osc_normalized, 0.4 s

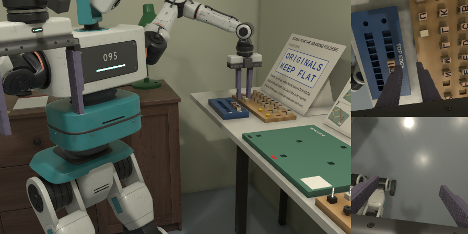R 417 -344 287, 0 0 -100, 0 -100 0, 128. L 180 617 66, 0 0 -100, 56 83 0, 30. Base. Camera 1031 -629 500, -67 67 -33, 71 70 -3

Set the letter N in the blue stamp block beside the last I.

[0.000, 0.000, 0.000, 0.000, 0.000, 0.000, -1.00, 0.331, 0.241, -0.002, -0.004, 0.001, 0.014, 0.54, 0.000, 0.000, 0.000]
